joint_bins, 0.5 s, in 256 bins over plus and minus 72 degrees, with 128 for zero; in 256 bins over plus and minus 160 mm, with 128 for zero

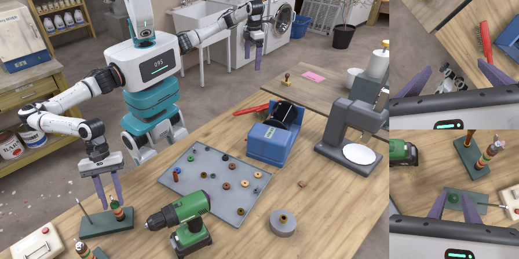R joints 108 83 -101 104 -106 81 54, 482 -518 118, 35 -23 -91, -54 -84 0, 40. L joints 122 72 -93 102 106 -114 89, 387 398 230, 0 0 -100, 83 -56 0, 128. Torso joints 380. Base. Camera 1075 -649 832, -58 51 -64, 71 70 -9

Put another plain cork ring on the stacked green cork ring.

145 116 126 127 139 140 128 80 128 128 128 128 128 128 128 255 128 128 128 128
